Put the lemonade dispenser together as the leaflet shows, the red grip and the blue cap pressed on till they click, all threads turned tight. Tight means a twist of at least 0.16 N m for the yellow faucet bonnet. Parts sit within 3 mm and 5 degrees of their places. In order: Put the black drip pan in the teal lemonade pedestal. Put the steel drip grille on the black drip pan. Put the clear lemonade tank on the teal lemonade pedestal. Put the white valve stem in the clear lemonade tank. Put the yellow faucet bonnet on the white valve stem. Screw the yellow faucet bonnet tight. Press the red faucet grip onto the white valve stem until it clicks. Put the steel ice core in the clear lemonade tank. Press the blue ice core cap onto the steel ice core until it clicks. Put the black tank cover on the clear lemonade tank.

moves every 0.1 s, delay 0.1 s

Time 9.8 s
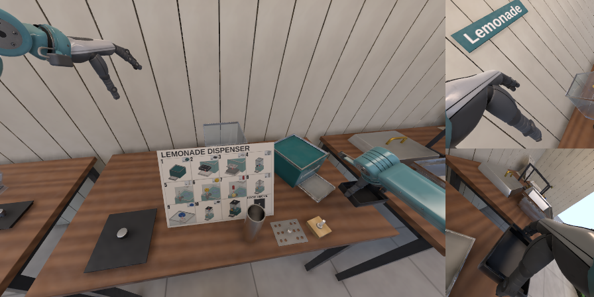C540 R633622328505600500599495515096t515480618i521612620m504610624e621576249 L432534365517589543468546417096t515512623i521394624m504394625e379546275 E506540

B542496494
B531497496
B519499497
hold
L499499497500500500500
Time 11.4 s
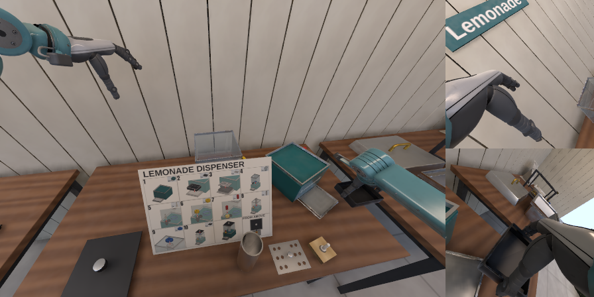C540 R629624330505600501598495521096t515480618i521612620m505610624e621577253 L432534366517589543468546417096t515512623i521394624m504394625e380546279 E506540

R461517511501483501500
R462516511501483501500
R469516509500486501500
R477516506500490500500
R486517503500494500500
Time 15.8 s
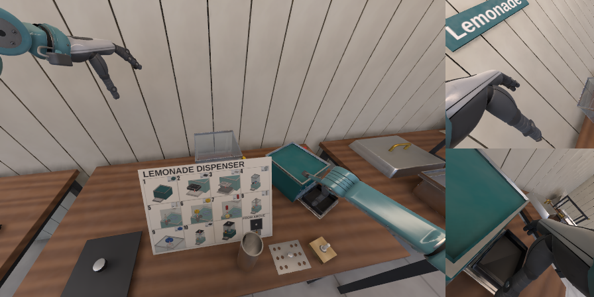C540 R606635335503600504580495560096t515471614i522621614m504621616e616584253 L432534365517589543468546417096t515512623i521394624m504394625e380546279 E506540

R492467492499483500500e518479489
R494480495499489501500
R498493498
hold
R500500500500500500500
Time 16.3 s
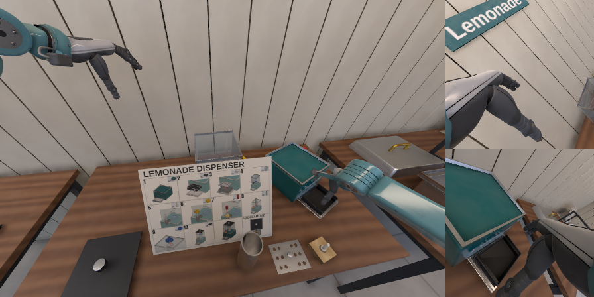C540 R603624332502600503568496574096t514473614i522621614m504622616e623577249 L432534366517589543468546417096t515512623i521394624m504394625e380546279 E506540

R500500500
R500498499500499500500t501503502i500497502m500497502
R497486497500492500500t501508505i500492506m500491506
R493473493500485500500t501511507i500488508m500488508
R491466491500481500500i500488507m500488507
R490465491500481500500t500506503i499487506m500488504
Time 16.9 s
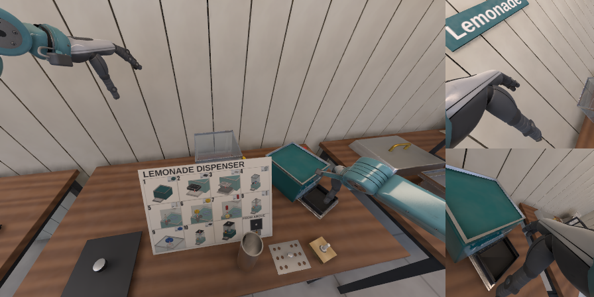C540 R602618331502600503559496581096t515479618i522614620m504614621e626573247 L432534366517589543468546417096t515512623i521394624m504394625e380546279 E506540

R490466491499481500500t500504502i500488504m500488502
R491465491499480500500t500506503i500490502m500489501
R491466490499480501500t500509503i500491500m500488500
R491465491500481501500t500511502i500489500m500488500
R490466491500481500500t500512501i500489500m500488500
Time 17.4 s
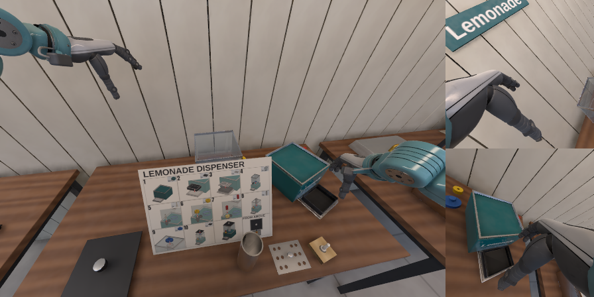C540 R597600326501600503527497596092t515489623i521596626m504595625e631563241 L432534366517589543468546417096t515512623i521394624m504394625e380546279 E506540

R490466491499481500500t500510500i500488500m500488500
R491466491499481501500t500509499i500489500m500488500
R490467490499481501500t500510500i500489500m500488500
R488470489500481500500t500511500i500489500m500495500
R486474488500481500500t500511500i500494500m500495500
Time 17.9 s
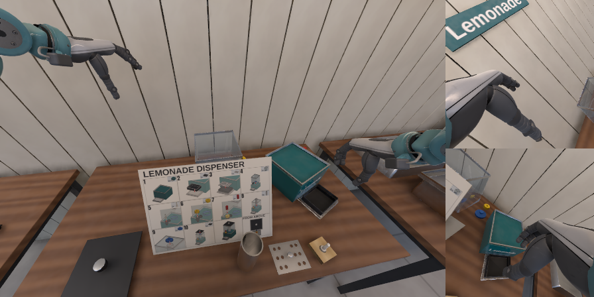C540 R591582321499600503492497600056t515506624i521578626m504576625e634556238 L432534366517589543468546417096t515512623i521394624m504394625e380546279 E506540

R483480486499481500500t500510500i500496500m500496500
R480485484499481500500t500510500i500498500
R476490483499480500500t500502499i500496499
R474495481499480500500t500501500i500499500e500497502
R472498480500481500500t500501500
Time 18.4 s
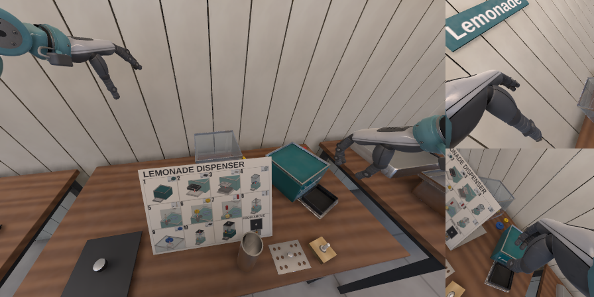C540 R582572313499600502458498591034t515521624i521570625m504570625e634553239 L432534366517589543468546417096t515512623i521394624m504394625e380546279 E506540

R471500479500481500500t500505500i500498500m500498500
R469501478499481500500t500502500i500501500m500500499
R470502479499481500500t500502500i500501500m500501500
R472505480500481501500m500501500
R475510480500481501500
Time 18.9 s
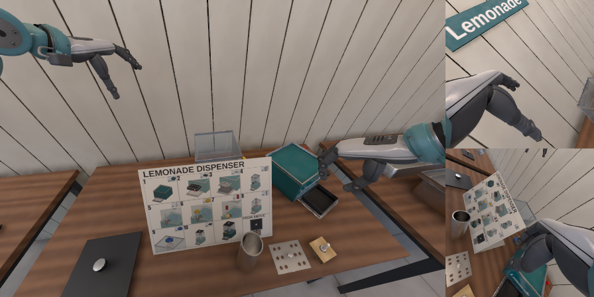C540 R566572302499600501429499570032t515523624i521569625m504569625e633554242 L432534366517589543468546417096t515512623i521394624m504394625e380546279 E506540

R480518482499481500500
R485526484499481499500
R489534487499481500500
R493541488500481500500
R498548490500481500500
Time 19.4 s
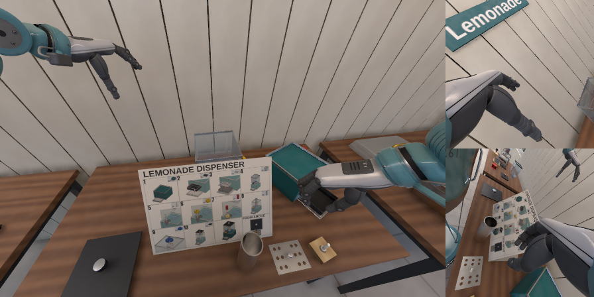C540 R556583293499600500409499542032t515523624i521570625m504570625e632560243 L432534366517589543468546417096t515512623i521394624m504394625e380546279 E506540

R502553491500481500500
R503555492500481500500
R503555491500481499500
R503554491500481499500
R503552492501482500500
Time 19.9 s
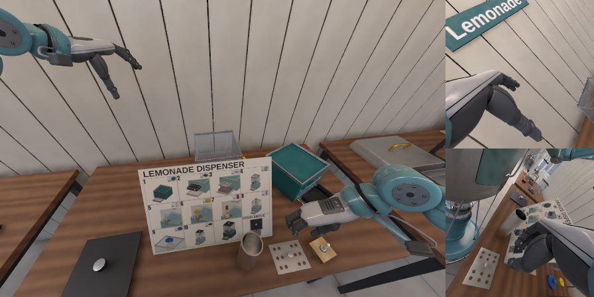C540 R556610288499600500400499508032t515523624i521570625m504570625e630569239 L432534366517589543468546417096t515512623i521394624m504394625e380546279 E506540

R502545494501486500500
R501537496500490499500
R501529498500494499500
R500523499
R500513500
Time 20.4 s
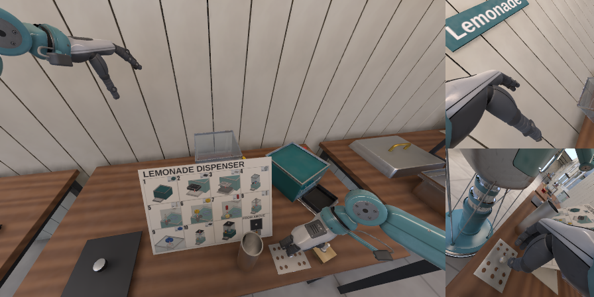C540 R557632285500600500401500485032t515523624i521570625m504570625e626578239 L432534366517589543468546417096t515512623i521394624m504394625e380546279 E506540

R500504500
hold
hold
hold
R501510500
R501519500e498504500
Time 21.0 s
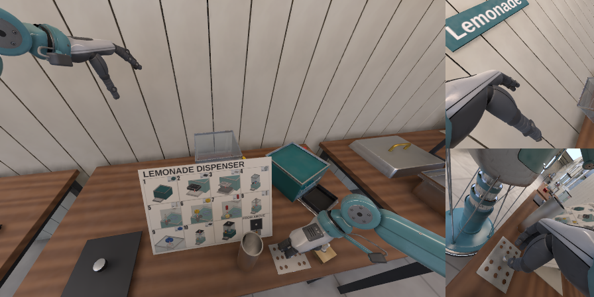C540 R557636285500600500401500485032t515523624i521570625m504570625e626579238 L432534366517589543468546417096t515512623i521394624m504394625e380546279 E506540

R501522500
R501520500
R500518500
R500515499
R500509500
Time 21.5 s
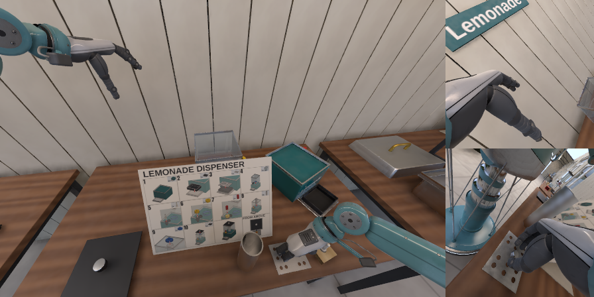C540 R558646285500600500401500485032t515523624i521570625m504570625e624582238 L432534366517589543468546417096t515512623i521394624m504394625e380546279 E506540

hold
hold
hold
R500500500t500505500i500495500m500495500
hold
Rt500505500i500494500m500495500
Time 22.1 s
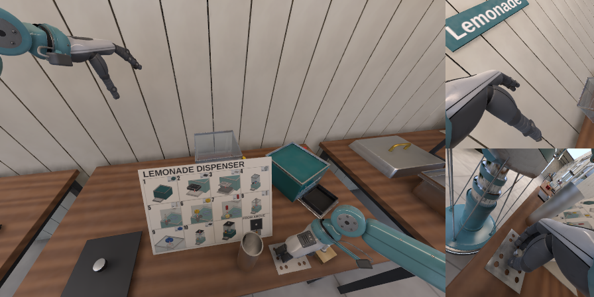C540 R558648285500600500401500485027t515526624i521567626m504567625e623583238 L432534366517589543468546417096t515512623i521394624m504394625e380546279 E506540

Rt500505500i500494500m500495500
Rt500504500i500494500m500495500
Rt500504500i500494500m500495500
Rt500504500i500494500m500495500
Rt500505500i500494500m500495500
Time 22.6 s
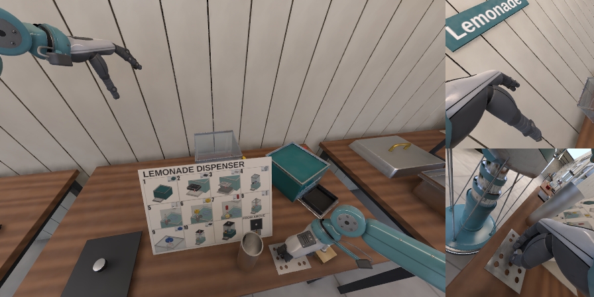C540 R558648285500600500401500485012t516532624i521558626m504560625e623583238 L432534366517589543468546417096t515512623i521394624m504394625e380546279 E506540

Rt499500500i500494500m500500499
Rt500504499i500497499m500498499
Rt501512496i499493497m500496498
Rt501516495i499492496m500494498
R500493501
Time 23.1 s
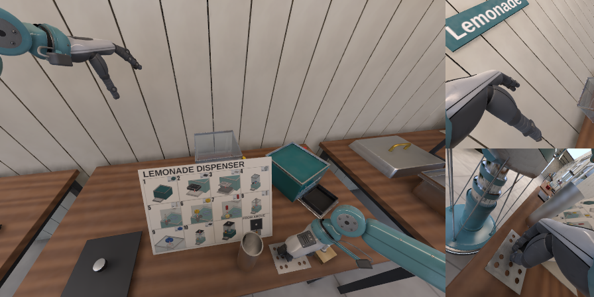C540 R558648285500600500401500485006t516535624i521553625m504559625e623583238 L432534366517589543468546417096t515512623i521394624m504394625e380546279 E506540

R501481502500502500500m501493498
R503474504500506500500
R505476508500512501500m501492497
R507481511500517501500t501515495i499493497
R508484512500519500500t501517494i499492497m500491496
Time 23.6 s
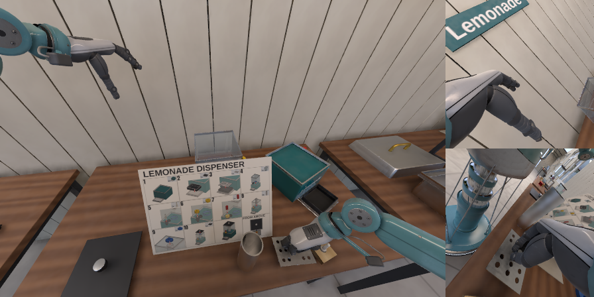C540 R559638288500600500400500497005t516536624i521552625m504559626e626579237 L432534366517589543468546417096t515512623i521394624m504394625e380546279 E506540

R509486513500519500500t502519493i499491496m500490495
R509487514500520500500
R509487514500520500500m501489495
R509486513500519500500t501518493
R509486513500519500500
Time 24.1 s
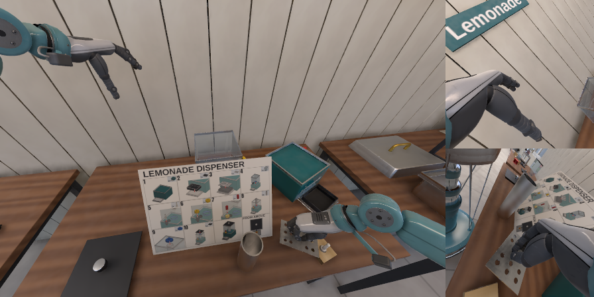C540 R564631295500600500405500533002t516537624i521550624m503559626e629573233 L432534366517589543468546417096t515512623i521394624m504394625e380546279 E506540

R509487513501520500500
R509487513501520500500
R509487513500520500500
R509487513500520500500
R509486513500520500500
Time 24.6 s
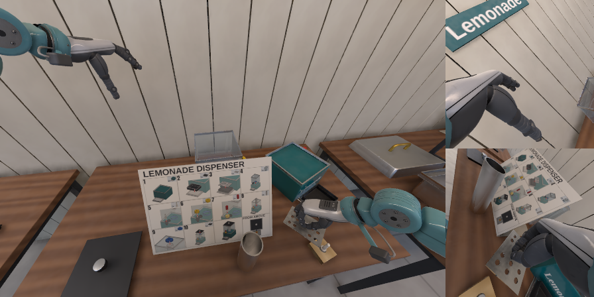C540 R569624302500600500423500564002t516537624i521550624m503559626e632569231 L432534366517589543468546417096t515512623i521394624m504394625e380546279 E506540

R508487513500520500500
R509487513500520500500t500517493i500494497m502488494
R509489510500519500500
R510491508500519500500
R510493505500520500500
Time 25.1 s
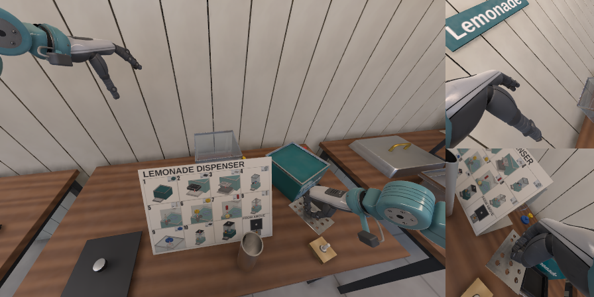C540 R574618308500600500451500587002t516537624i521550623m504559626e632568231 L432534366517589543468546417096t515512623i521394624m504394625e380546279 E506540

R510494502500520500500
R511496500500520500500t499517494i499495499
R511499498500520500500
R511500497500520500500
R511500496500520500500
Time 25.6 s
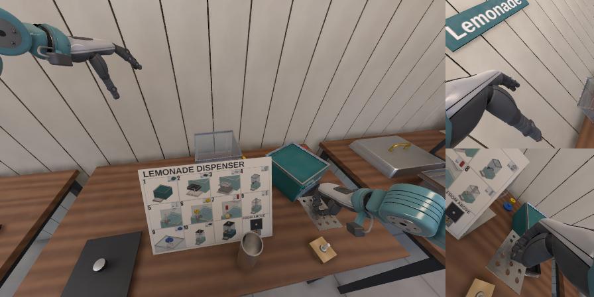C540 R579616308500600500485500599002t516537624i521550624m504559626e632568230 L432534366517589543468546417096t515512623i521394624m504394625e380546279 E506540

R512500496500519500500
R511500495500519500500e500500499
R512501497500520499500e499503502
R512502501500520499500m501487493
R513504507500520500500
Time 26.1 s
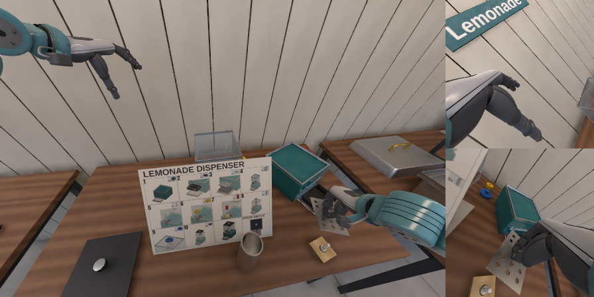C540 R586616306500600501521499598002t516537624i521550624m504559626e632569229 L432534366517589543468546417096t515512623i521394624m504394625e380546279 E506540

R515506512500520500500
R515508517500519500500
R516511523500519500500
R517512529500520500500
R518514533500520499500
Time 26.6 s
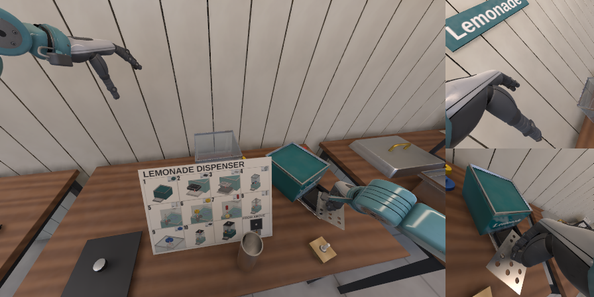C540 R594620315500600500555500584002t516537624i521550624m504559626e627578235 L432534366517589543468546417096t515512623i521394624m504394625e380546279 E506540

R518515535500519499500
R518515535500519499500
R517515532500518500500
R515515528501516500500
R511516521501511499500
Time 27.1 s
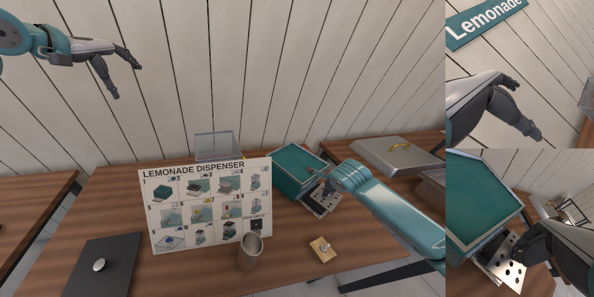C540 R603628332500600499580501560002t516537624i521550624m504559626e616587250 L432534366517589543468546417096t515512623i521394624m504394625e380546279 E506540

R506517512501506499500
R502514505t499517493i500496498m501486493
R501508501t498515494i500498499m501487493
R500502500500500500500t498512496i499500500m501488494
R500500499i499500500
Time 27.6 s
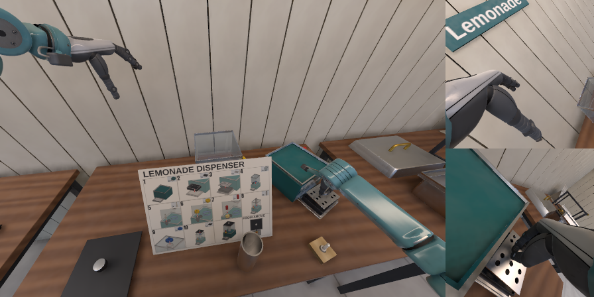C540 R605635337500600500585499553002t516537624i521550624m503559626e610590255 L432534366517589543468546417096t515512623i521394624m504394625e380546279 E506540

hold
Ri500498499m502488494
hold
Rt498514495
Ri500499500
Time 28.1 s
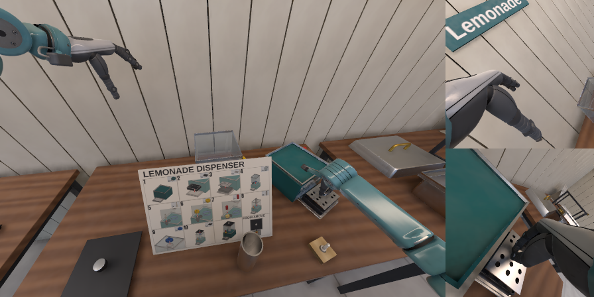C540 R605635337500600500585500553003t515536624i521550624m504559626e610590255 L432534366517589543468546417096t515512623i521394624m504394625e380546279 E506540

R500500501501499501500e503497499
R499502502502498504500e505497496
R498503502503497505500
R497503501504497506500
R498503501503497505500
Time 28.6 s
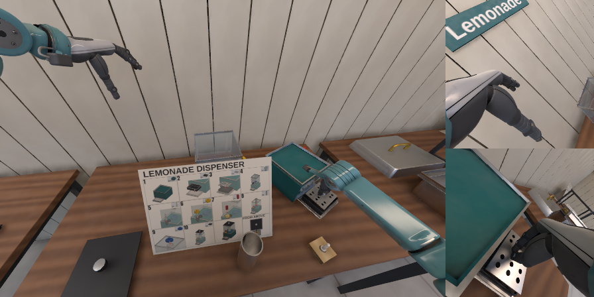C540 R604636338495600503583502556003t515537624i521550624m504559626e612589253 L432534366517589543468546417096t515512623i521394624m504394625e380546279 E506540

R499506501t499516494i500498499m501486493
R502506500t499518493i499497499
R505504499
R508501499m501485492
R507501498m501486493
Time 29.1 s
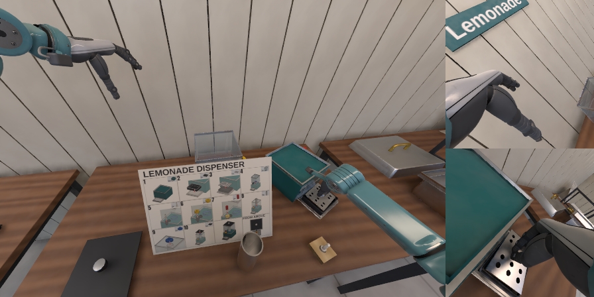C540 R605638338491600505582504558003t515537624i521550625m504559626e613590251 L432534366517589543468546417096t515512623i521394624m504394625e380546279 E506540

R505502499500500498500
R501504500498500495500
R500505500497501493500
R499505500497500493500
R498505500498500494500
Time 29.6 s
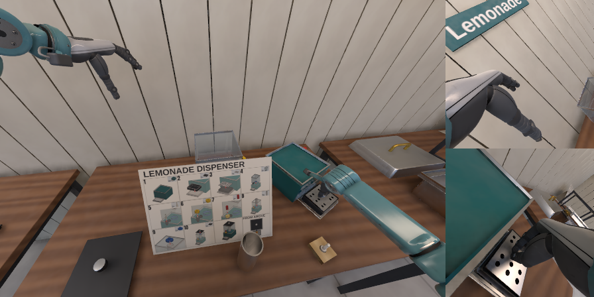C540 R606639338498600503582500558003t515537624i520550624m505559626e612590252 L432534366517589543468546417096t515512623i521394624m504394625e380546279 E506540

R496505501498500495500
R495504501t499518493i500498499m500485492
R496502501
R498500501500500499500
hold
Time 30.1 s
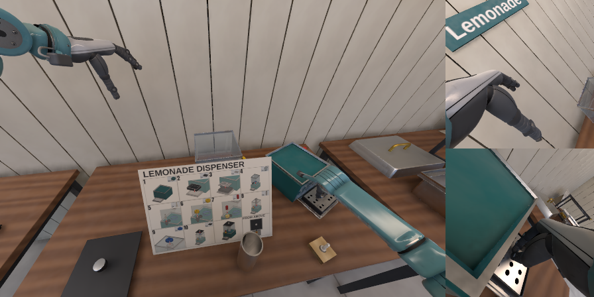C540 R605641338504600500582497558003t515537624i521550624m504559626e609591254 L432534366517589543468546417096t515512623i521394624m504394625e380546279 E506540

R500500500
hold
hold
Rt500509497i500499499m501492496 L507509501499505500500t500495501i500505501m500506500
Rt500499500i500499500m500499500 L514518501499510501500t500489501i500511501m500511500
R500499500i500501500m500501500 L520526503498514501500t500489501i500512501m500512500
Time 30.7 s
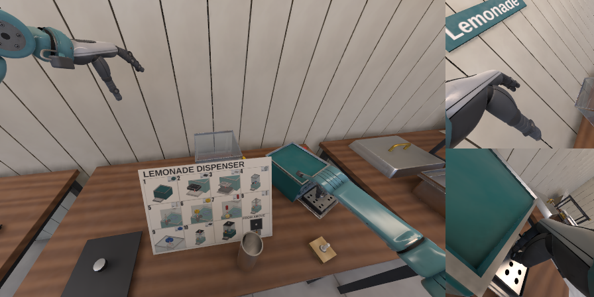C540 R605641338505600500582496558003t515537624i521550624m503559626e609591255 L434537366518589541464545419096t515509624i521398625m504397625e380546279 E506540

R500498500t500499500i500502500m500501500 L524531503498516501500t500487500i500512500m500512500
Rt500499500i500503500m500502500 L527534503498517501500t500488500i500511500m500512500
R500497500t500498499i500504500m500502499 L528533503498518502500t500488500i500511500m500512500
R500488500t500491500i500513501m500508500 L527533503498518502500t500488500i500511500m500512500
R500478500500498500500t500491500i500515501m500508500 L527533503498518502500t500489500i500511500m500512500
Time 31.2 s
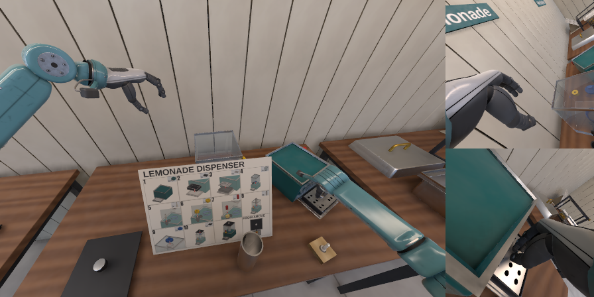C540 R605640338505600500582496558010t515534624i521554624m503562625e609591255 L447553367527591531439541432057t515490624i521417626m504417625e384553283 E506540

R499468500501494499500m501505500 L527534503498518502500t500490500i500505500m500505500
R498462499502489498500 L527534503498518502500t500498500i500506500m500505500
R498457499503485498500e519481494 L527533503498518502500t500498500m500503500
R497454499503483498500i500501500e521478493 L527533503498517503500t500498499i500504499
R497454500503482498500 L527533504499517503500t501487498i500508498m500504499
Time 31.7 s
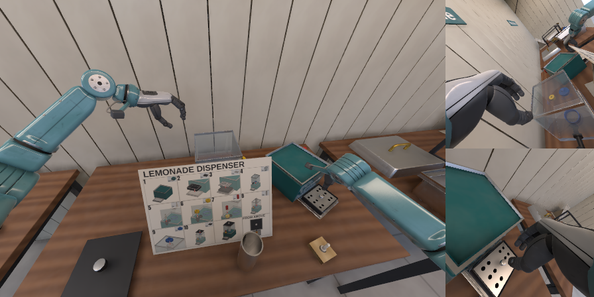C540 R604621338507600505570492571028t515525624i521568625m504569625e615585253 L462571368532593518419536454038t515480625i521428626m504427625e394560291 E506540

R497454500504482498500 L526533503499517502500t500499500i500501500m500501500
R497454499504482498500 L522530502499514502500i500498501
R497453499504482498500 L516527502500510502500t499505501i500496501
R498453499504482498500 L509524501500506501500m500499500
R498454499504482499500 L503521500
